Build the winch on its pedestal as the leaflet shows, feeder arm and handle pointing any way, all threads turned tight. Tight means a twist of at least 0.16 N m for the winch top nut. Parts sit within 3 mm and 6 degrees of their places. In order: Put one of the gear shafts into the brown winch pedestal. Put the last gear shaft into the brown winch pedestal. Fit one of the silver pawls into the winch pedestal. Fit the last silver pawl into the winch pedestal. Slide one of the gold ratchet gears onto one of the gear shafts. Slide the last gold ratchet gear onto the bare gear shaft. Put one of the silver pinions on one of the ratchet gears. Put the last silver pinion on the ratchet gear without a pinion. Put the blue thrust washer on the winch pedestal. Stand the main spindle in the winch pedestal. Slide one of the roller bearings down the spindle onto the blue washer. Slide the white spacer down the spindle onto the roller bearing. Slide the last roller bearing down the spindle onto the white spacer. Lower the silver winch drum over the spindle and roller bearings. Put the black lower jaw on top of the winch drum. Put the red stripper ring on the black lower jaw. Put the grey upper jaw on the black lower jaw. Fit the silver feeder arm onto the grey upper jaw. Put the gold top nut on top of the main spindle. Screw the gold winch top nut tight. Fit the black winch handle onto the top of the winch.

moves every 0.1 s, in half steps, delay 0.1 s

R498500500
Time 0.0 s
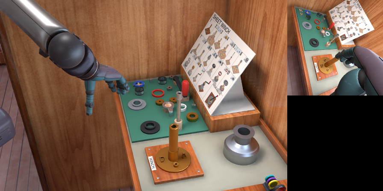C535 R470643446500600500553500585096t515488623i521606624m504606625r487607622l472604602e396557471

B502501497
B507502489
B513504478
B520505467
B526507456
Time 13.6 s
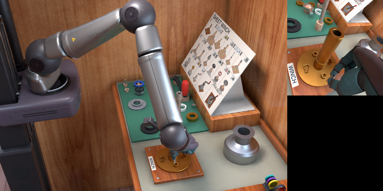C535 R524721467483598513561500579000t515537624i516555625m507545562r490543556l478542551e496602486

R501524520
hold
hold
hold
hold
hold
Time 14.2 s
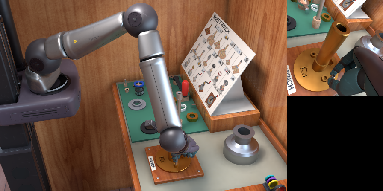C535 R524724470484598513563500578000t515537624i516555625m507545562r490543556l478542551e496604486

R498498502
R498498504
hold
R498500504
hold
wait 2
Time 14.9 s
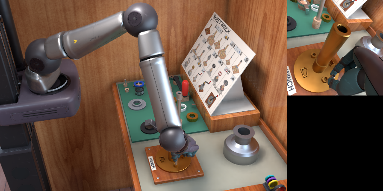C535 R524724470484598513563500578000t515537624i516555625m507545562r490543556l478542551e496604486

R498500504502500498500
R497500508504500497500
R495502509505500495500
R495502509505500495500
R497506506
R498510504
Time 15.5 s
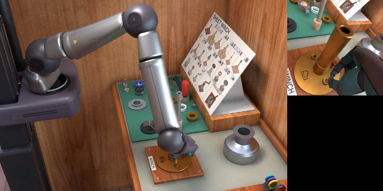C535 R524724472487598516563496578000t515537624i516555625m507545562r490543556l478542551e496604485

R498512502
R498512502
R498512500
R498512500
R498508500
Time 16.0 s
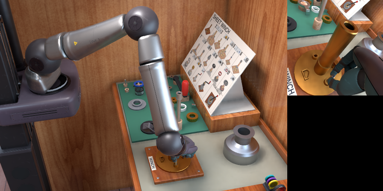C535 R524727472487598516562495578000t515537624i516555625m507545562r490543556l478542551e497606484

hold
hold
hold
Rt501504499i501496499
Rt501500500i500499500
Rt500498500i500502500
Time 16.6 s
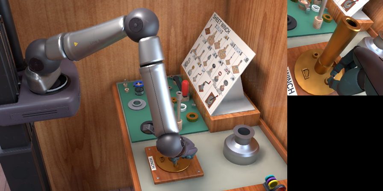C535 R524728472487598516562495578000t515536624i516556626m507545562r490543556l478542551e497607484

Rt500496500i500504500
Rt500496500i500504500
Ri499505500m500500502r500499502l500499501
Rr500497503l500500503
Rm500499507r500498506l500499504
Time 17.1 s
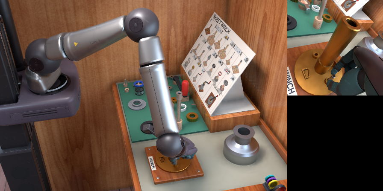C535 R524728472487598516562495578006t515532624i516561625m507545563r490542557l478541552e497606484

Rm500497506r500499504l501498506
Ri500501500m500499507
Rm500500505r500501504l500500502
Rl500500502
hold
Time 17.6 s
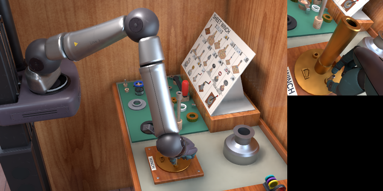C535 R524728472487598516562495578007t515531624i516563626m507543573r490540563l478540558e497606484

Rr500500502
Rm500500501l501499501
hold
R498496498t500498501i500501500
R501478492
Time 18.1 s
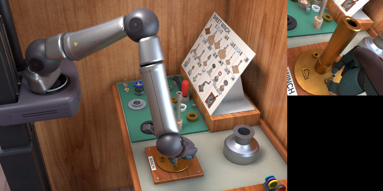C535 R524728472487598516562495578007t515531624i516563626m507543574r490541566l479539560e497606484

R498458484
R463442475e480458497
R419436472e470444494
R381436485e464432497
R370438510502496500500e461428507
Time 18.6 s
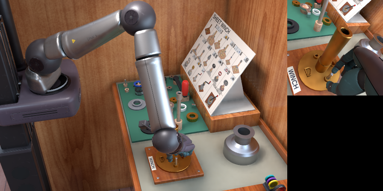C535 R516718468487598516563495578009t515529625i516564626m507543574r490541566l479539560e492597483

R391454561500490500500e465434534
R423474613500486502500e472444561
R447488648500484502500e478452580
R457494662500482502500e477458586
R459496662500482502500e475462586
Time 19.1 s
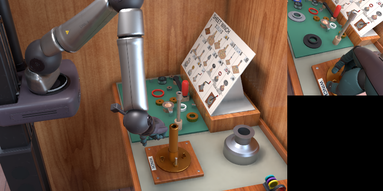C535 R498711486486598515556495582010t515529625i516564626m507543574r490541566l479539560e486584495

R461496662500482500500e471466585
R461498662500482500500e467470585
R461498662500482500500e465474582
R461496662500482500500e463476582
R462496660500484500500e462480580
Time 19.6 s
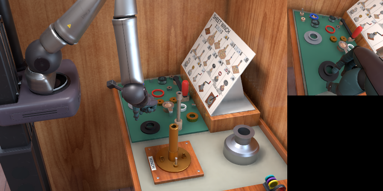C535 R490711521483598512545496589010t515529625i516564626m507543574r490541566l479539560e479578514

R463496661500484500500e460484580
R463500661500482500500
R465504661500478500500
R467512661500472500500
R471524662498464502500
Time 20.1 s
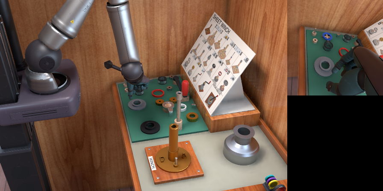C535 R482711556481598509531497595010t515529625i516564626m507543574r490541566l479539560e471576530

R474532660498458500500
R476538660498456500500
R476538656500454500500e491560588
R477536648500456500500e485564589
R479534634500460500500e479562584
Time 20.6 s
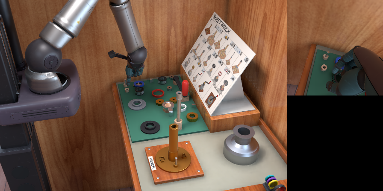C535 R477719591479598501500499600010t515529625i516564626m507543574r490541566l479539560e469587549

R484526607498470498500
R488518575500478498500
R493508541
hold
hold
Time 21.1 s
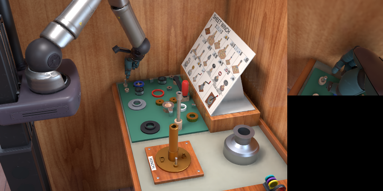C535 R474724610480598496481500598010t515529625i516564626m507543574r490541566l479539560e466595558

R498498498500500500500
hold
hold
hold
R494512497
R491526495
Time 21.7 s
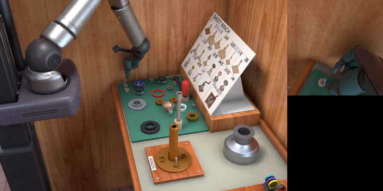C535 R474724610480598496481500598010t515529625i516564626m507543574r490541566l479539560e466595558

R489534495
R491530495
R491526495
R492520497
R494514497
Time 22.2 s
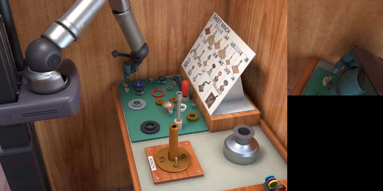C535 R473730610480598496481500598010t515529625i516564626m507543574r490541566l479539560e469600559

hold
hold
Rt500507500i500495500
hold
Rt500507499i500494500
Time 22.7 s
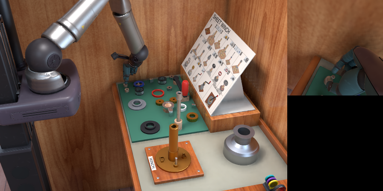C535 R472732610480598496481500598005t515533625i516562626m507543574r490541566l479539560e469601560

Rt500507499i501494500
Ri501494500
Rt500501499i500497499
Rt501505498i501493497m500500498r500500499l500501498
Rt501509497i502491496m500500497r500500497l501500497
